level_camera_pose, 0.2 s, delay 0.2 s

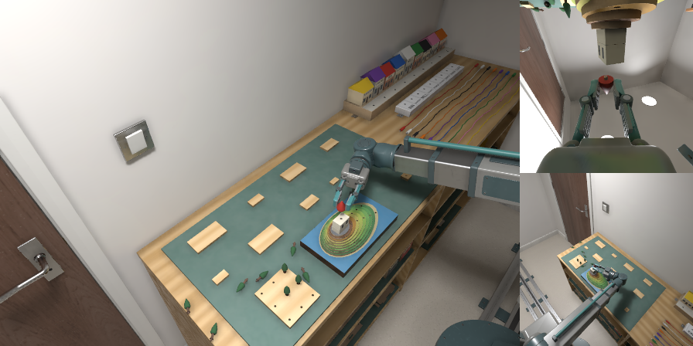R 177 698 625, -47 2 -88, 88 1 -47, 22. Base. Camera 1696, -5 68 74, 100 7 0
R544674406453502412588501453022 B500500500

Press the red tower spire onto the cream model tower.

R544678402453495412588500453000
